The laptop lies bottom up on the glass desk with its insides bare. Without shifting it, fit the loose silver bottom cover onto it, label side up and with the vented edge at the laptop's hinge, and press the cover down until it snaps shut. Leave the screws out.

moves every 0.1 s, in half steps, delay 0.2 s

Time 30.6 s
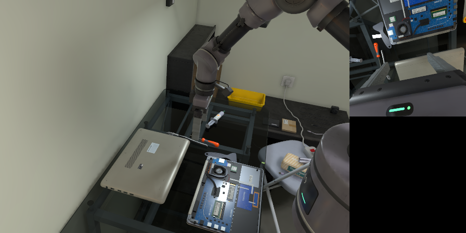C535 R531659455500600500470500405110e574532421

hold
R499498502498502503500
R498498503494504506500
R498494506490508512500
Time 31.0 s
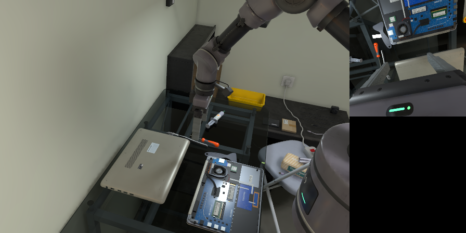C535 R531659455500600500470500405110e573532421

R498490511481512521500
R496486517474516529500
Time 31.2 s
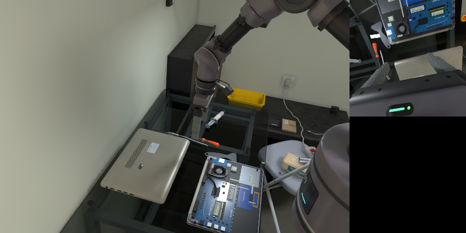C535 R531658455497600497468496405110e574532422

R495484523469520537500
R493480526466524542500
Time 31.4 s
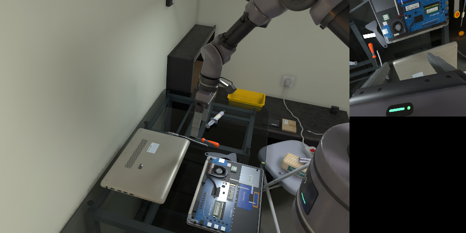C535 R531657456488599490464486408110e577531425

R492476528463526543500
R492474528462524544500
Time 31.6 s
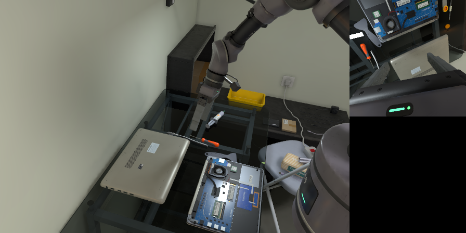C535 R530655459469592477459466416110e585533433

R492472531462524544500
R493468536462524544500
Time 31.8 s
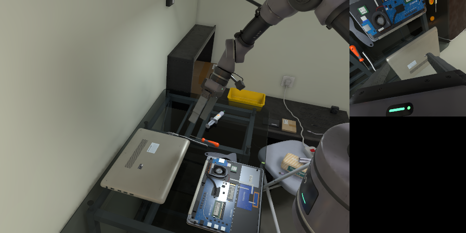C535 R529652462457585471458452423110e587534436

R495466537460522543500
R496464540460520543500
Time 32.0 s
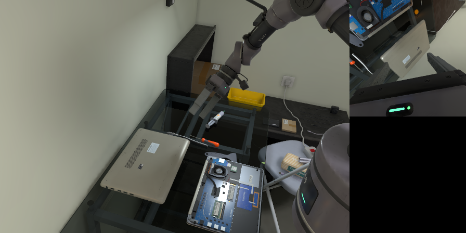C535 R529649465442573464461436434110e593539442

R496460543457518544500
R499456549454516542500
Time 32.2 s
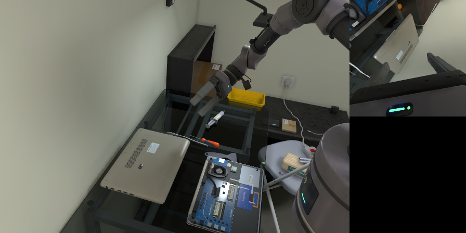C535 R528645469429557459467421448110e597545447

R503452554453512539500
R503454554457508534500
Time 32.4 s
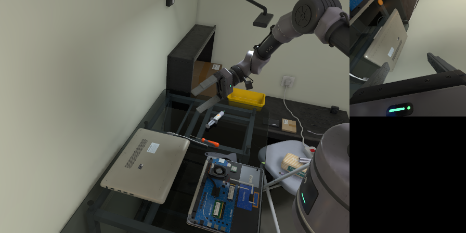C535 R528641474419539457477410463110e601553452

R503458550461506527500
R502468537468502520500
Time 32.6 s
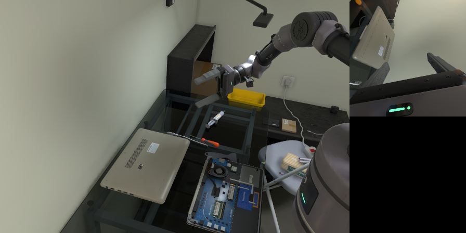C535 R528634482413517454490402483110e606570456

R504478524478500512500
R501488513488500507500
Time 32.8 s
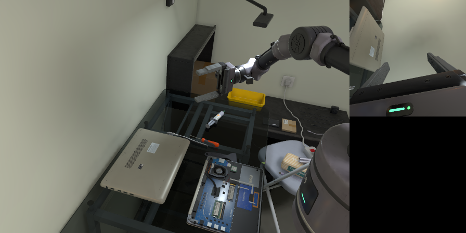C535 R528631485411507454496400492110e607575457

hold
hold
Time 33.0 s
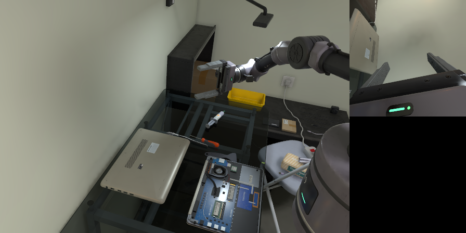C535 R529629488412501453499400499110e607582457

hold
R500504500
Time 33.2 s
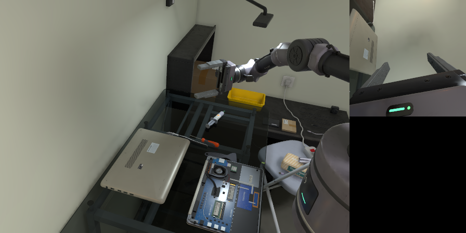C535 R529629488412500453500400500110e608584456

R500512500e500510500
R500522500e500520500
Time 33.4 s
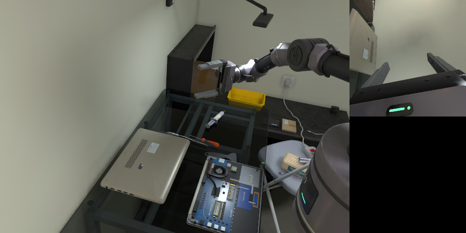C535 R529629488411500453500400500110e608584456

R500532500e500530500
R500540500e500540500
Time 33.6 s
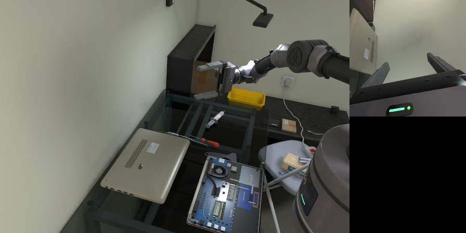C535 R529632488411500454500400500110e608587457

R500550500e500550500
R500556500e501558498
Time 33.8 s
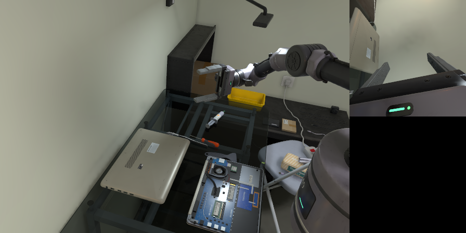C535 R529636488411500454500400500110e608591457

R500554500e501556498
R500548500e500548500
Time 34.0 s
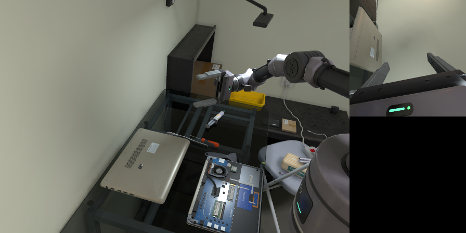C535 R529642488412500453500400500110e608598456

R500546500e500546500
R500546500e500544500
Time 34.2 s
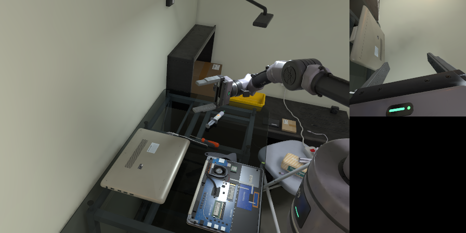C535 R529647488412500453500400500110e608601456

R500544500e500542500
R500542500e500540500
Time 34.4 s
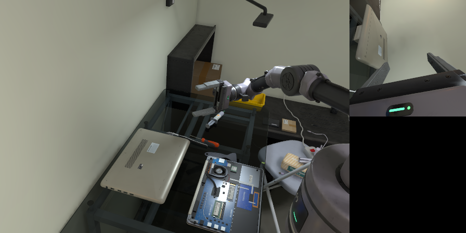C535 R529653488411500453500400500110e608608456

R500542500e500542500
R500542500e500542500
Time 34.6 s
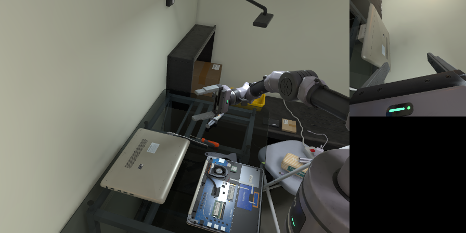C535 R529658488411500453500400500110e608613456

R500544500e500544500
R500544500e500544500
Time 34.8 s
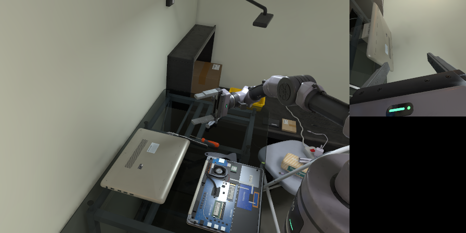C535 R529661488411500453500400500110e608615456

R500542500e500542500
R500538500e500538500
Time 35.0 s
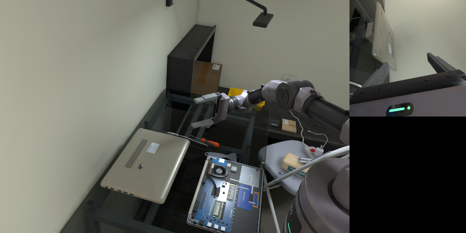C535 R529667488412500453500400500110e608622456

R500536500e500534500
R499538502e500536500
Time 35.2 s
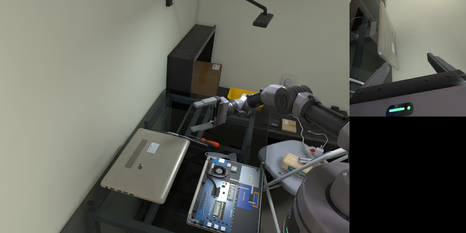C535 R529671488412500453500400500110e608627456

R500534500e499532502
R500526500e500522500
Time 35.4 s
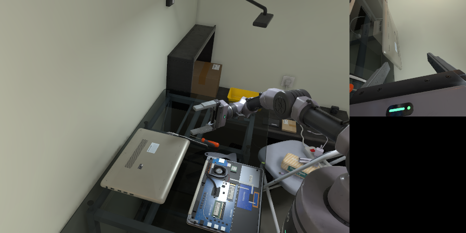C535 R529676488411500454500400500110e608631456

R500514500
hold
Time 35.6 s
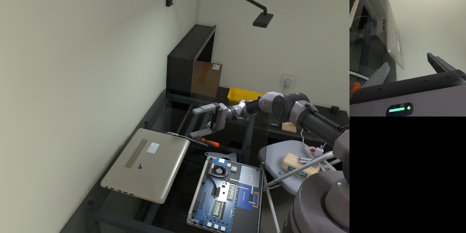C535 R529678488411500454500400500110e608632456

hold
hold
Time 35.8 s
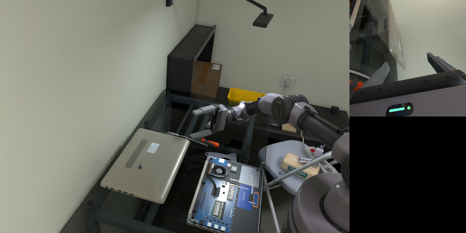C535 R528679488411500454500400500110e608634457

hold
R493502496
R482502491
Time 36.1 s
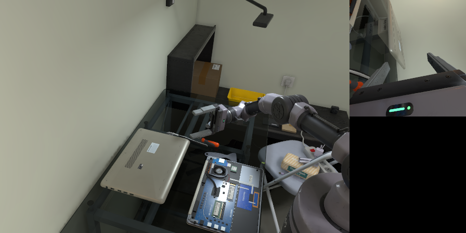C535 R529679488411500453500400500110e608634456

R464504482
R452508474
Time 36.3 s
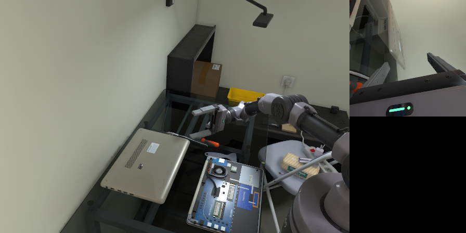C535 R527679487412500453500400500110e606634456

R446508470
R443508470
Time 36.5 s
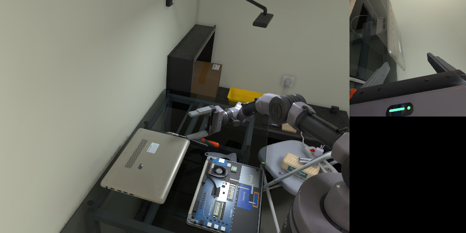C535 R522680484412500453500400500110e603633455

R445508471
R448508474
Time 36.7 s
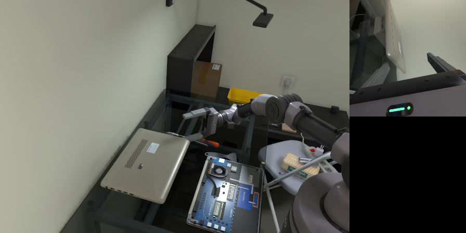C535 R515681481412500453500400500110e600632454

R453506477
R458504477
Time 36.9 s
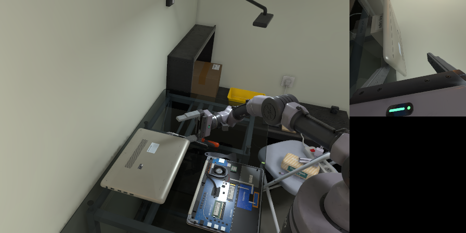C535 R511681478412500453500400500110e598633453

R469504482
R479502489
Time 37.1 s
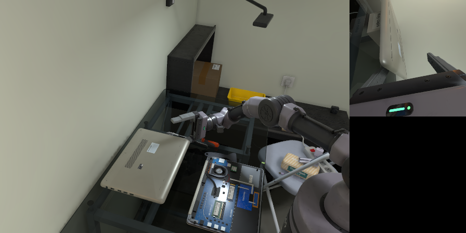C535 R506682476412500453500400500110e595633452

R489502495
hold
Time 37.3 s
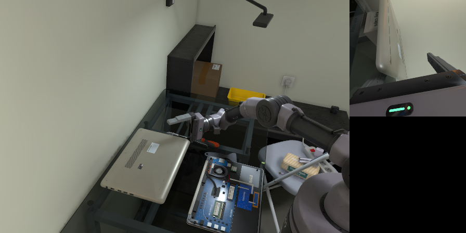C535 R503682474412500453500400500110e592633451

hold
hold
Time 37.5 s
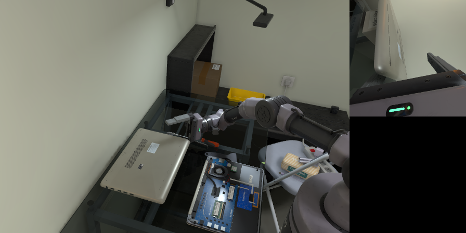C535 R502682473412500453500400500110e592633450

R500500500500500500460
R500500500500500500460
R500500500500500500460
hold
R500500500500500500460
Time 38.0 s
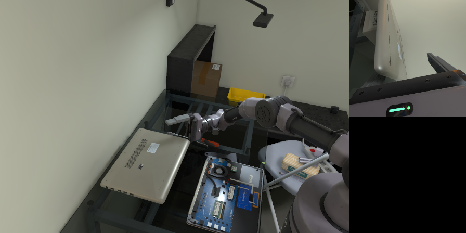C535 R502682473412500453500400500110e592633450

R500500500500500500460
R500500500500500500460
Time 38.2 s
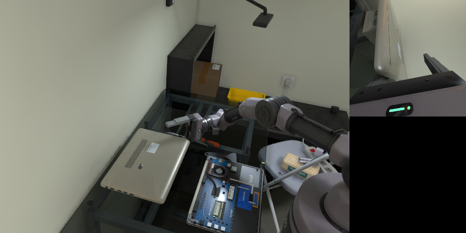C535 R502682474411500453500400500080e592633450

R500500500500500500460
R500500500500500500460
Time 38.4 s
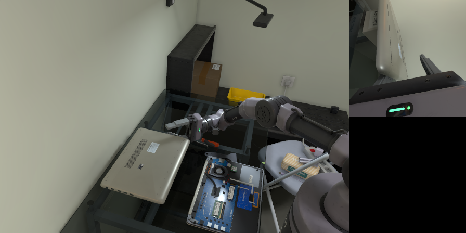C535 R502682474411500453500400500070e592633450

R500500500500500500460
R500500500500500500471
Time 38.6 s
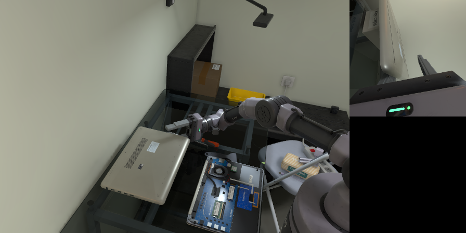C535 R502682474411500453500400500047e592633450

hold
hold
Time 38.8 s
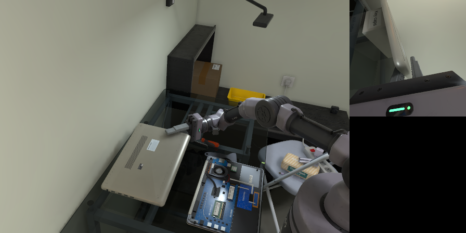C535 R502682474411500453500400500011e592633450

R500500500500500500500
hold
hold
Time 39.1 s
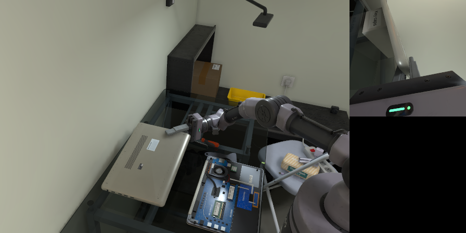C535 R502682474411500453500400500011e592633450

R500494500499500502500
R500484500497500501500
R506470499494500501500
R515462495492500502500
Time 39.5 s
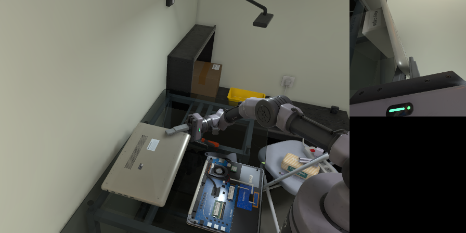C535 R502682474411500454500400500011e592632450

R539468487493500503500
R563482476495498504500
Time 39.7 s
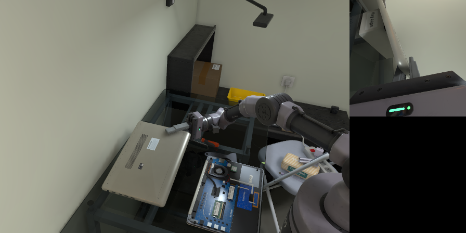C535 R502679473411499454500400502010e592629450

R581492471
R589498469
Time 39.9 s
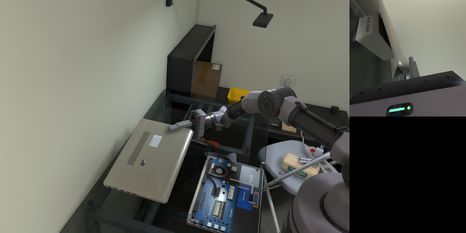C535 R508675472411497455501400504010e595620452

R593498467497498501500
R594498465
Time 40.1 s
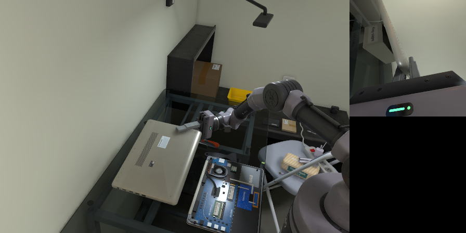C535 R514675469411496454501400505010e597617453

R593502467
R593506467
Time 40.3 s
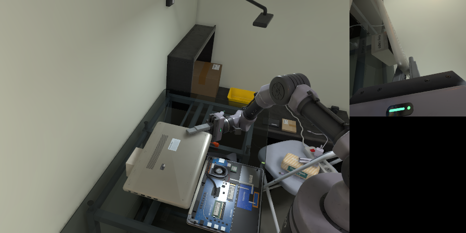C535 R524675466411497454501400505010e602612454

R593510467502498501500
R592510469
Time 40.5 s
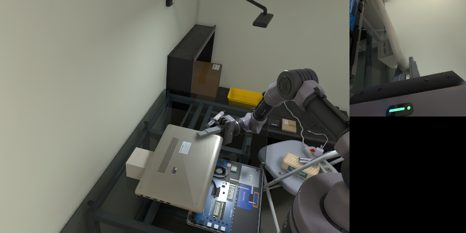C535 R535675462411497454501400506010e607608455

R587510468502498501500
R583508471504498500500
